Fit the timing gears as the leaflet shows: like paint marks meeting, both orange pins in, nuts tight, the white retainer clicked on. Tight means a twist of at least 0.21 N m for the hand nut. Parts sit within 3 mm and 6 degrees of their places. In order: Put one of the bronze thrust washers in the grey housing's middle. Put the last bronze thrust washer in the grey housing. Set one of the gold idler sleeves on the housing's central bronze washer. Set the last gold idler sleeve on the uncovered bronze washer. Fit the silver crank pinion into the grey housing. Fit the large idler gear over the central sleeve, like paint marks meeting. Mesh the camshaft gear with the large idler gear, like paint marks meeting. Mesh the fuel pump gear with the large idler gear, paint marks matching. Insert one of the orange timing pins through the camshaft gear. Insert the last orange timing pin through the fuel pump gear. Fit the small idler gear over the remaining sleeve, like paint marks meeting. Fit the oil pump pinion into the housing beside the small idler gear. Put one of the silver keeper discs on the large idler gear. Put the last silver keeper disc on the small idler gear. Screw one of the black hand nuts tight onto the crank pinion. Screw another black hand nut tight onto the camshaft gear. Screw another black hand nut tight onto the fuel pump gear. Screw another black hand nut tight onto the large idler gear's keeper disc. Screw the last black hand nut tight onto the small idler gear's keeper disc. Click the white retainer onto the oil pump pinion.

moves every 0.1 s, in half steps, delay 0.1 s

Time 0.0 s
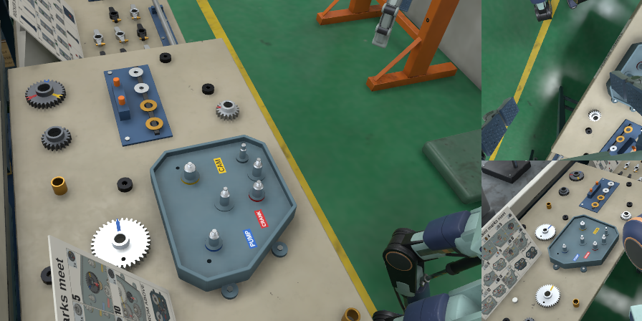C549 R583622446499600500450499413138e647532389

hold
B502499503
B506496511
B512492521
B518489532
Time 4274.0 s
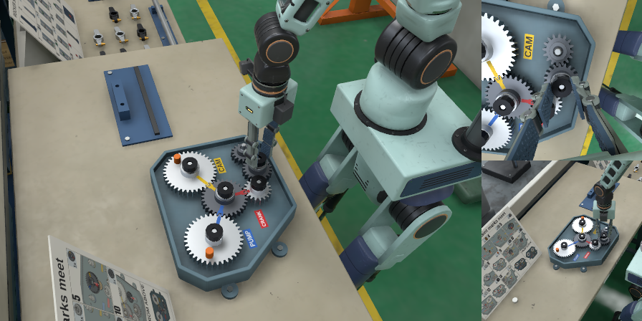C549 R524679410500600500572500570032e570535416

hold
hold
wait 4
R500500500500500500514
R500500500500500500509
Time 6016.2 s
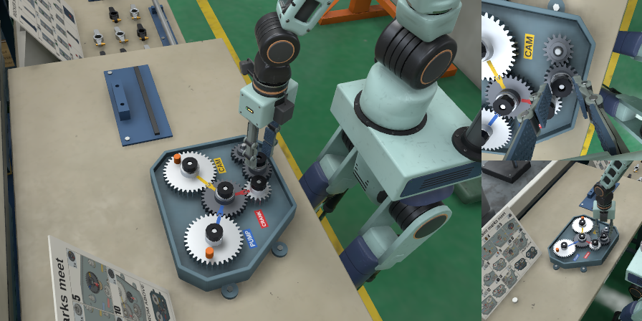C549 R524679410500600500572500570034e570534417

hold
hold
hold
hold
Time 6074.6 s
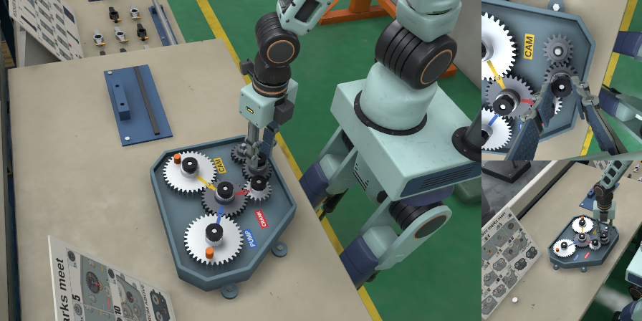C549 R524679410500600500572500570031e570534417

R500500500500500500509
hold
hold
hold
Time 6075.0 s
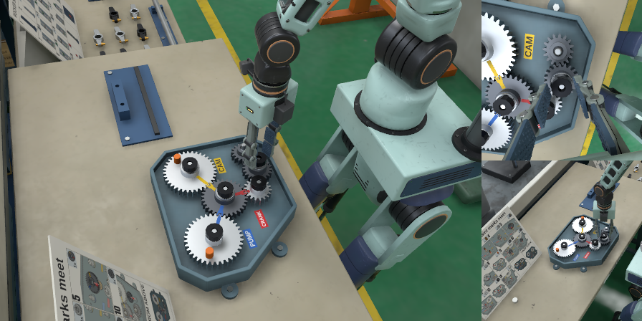C549 R524679410500600500572500570041e570534417

hold
hold
hold
R500500500500500500478
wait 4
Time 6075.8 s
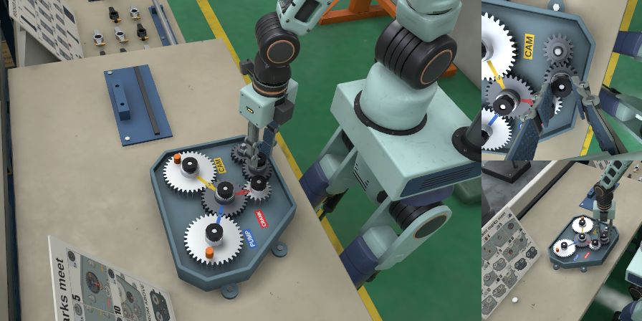C549 R524679410500600500572500570032e570534417

hold
hold
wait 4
R500500500500500500515
R500500500500500500509
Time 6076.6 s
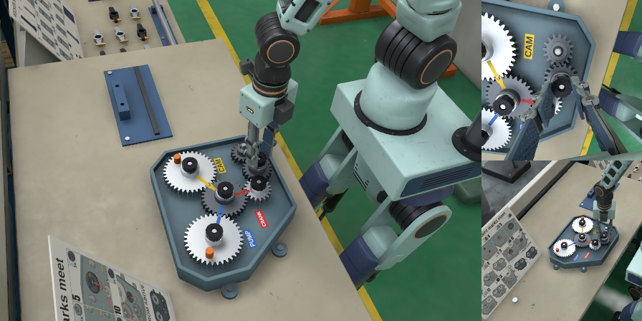C549 R524679410500600500572500570031e570534417

hold
hold
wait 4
R500500500500500500478
hold
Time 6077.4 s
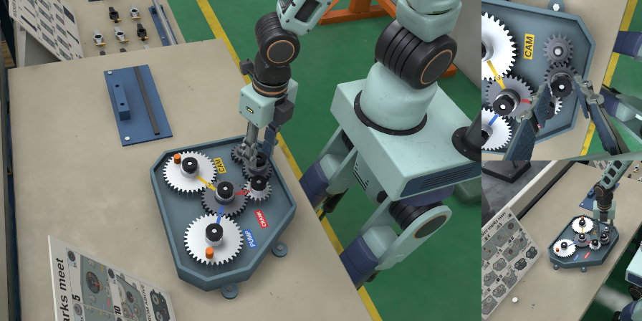C549 R524679410500600500572500570041e570534417

hold
hold
hold
hold
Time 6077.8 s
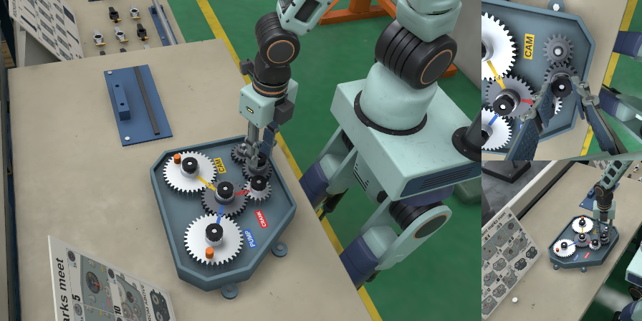C549 R524679410500600500572500570032e570534417

hold
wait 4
R500500500500500500514
R500500500500500500509
hold
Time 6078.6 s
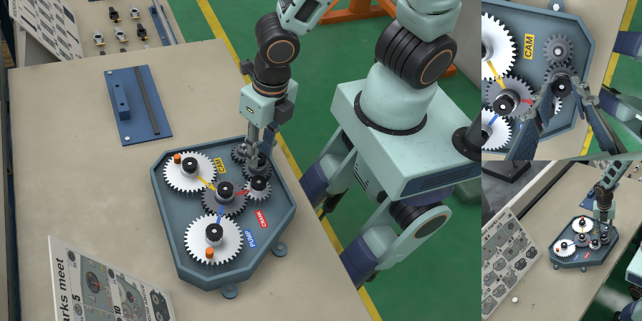C549 R524679410500600500572500570035e570534417

hold
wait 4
R500500500500500500478
hold
hold
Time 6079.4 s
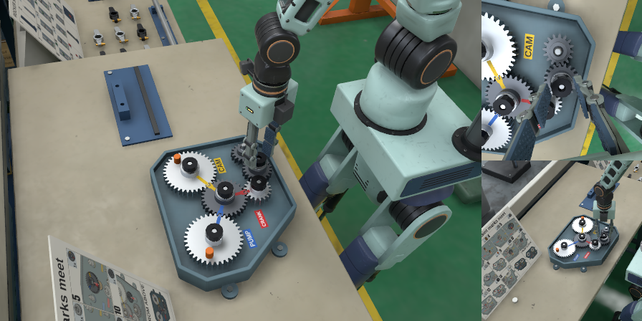C549 R524679410500600500572500570037e570534417

hold
hold
hold
hold
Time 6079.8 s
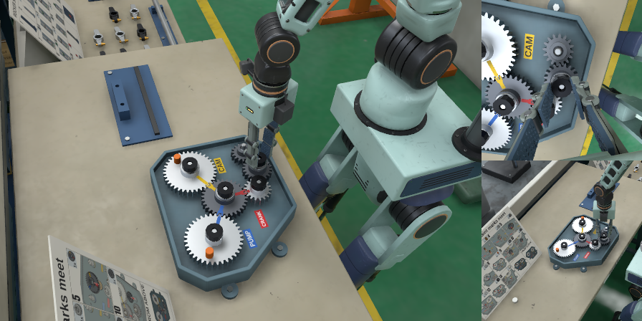C549 R524679410500600500572500570031e570534417

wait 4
R500500500500500500514
R500500500500500500509
hold
hold
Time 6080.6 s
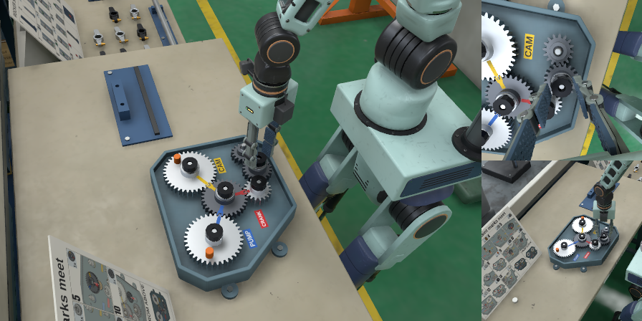C549 R524679410500600500572500570041e570534417

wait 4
R500500500500500500478
hold
hold
hold
